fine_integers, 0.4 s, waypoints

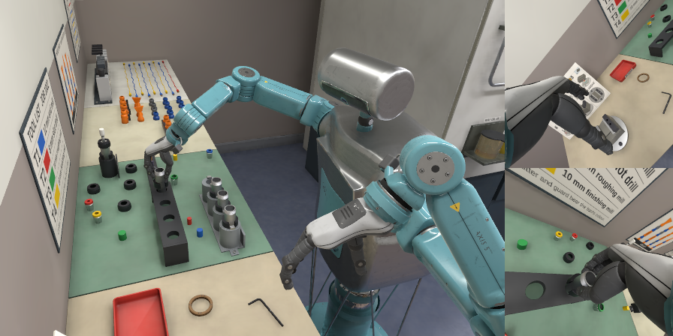R 627 -214 981, 0 0 -100, 89 -46 0, 23, tips 15 27 124, 25 65 125, 7 65 125. L 340 411 1181, 0 0 -100, -100 0 0, 96, tips 15 12 123, 21 -106 124, 4 -106 125. Base. Camera 531 778 1604, -16 -84 -52, -99 17 4
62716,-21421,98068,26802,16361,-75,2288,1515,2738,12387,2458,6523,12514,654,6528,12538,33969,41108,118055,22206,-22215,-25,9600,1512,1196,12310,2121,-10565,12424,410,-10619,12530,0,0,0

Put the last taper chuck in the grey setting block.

61551,-21604,105608,26882,16222,-26,836,1795,5259,11510,2217,5188,12096,591,5179,11989,33881,41140,118076,22211,-22218,-10,9600,1512,1196,12310,2121,-10565,12424,410,-10619,12530,-3,-19,-1
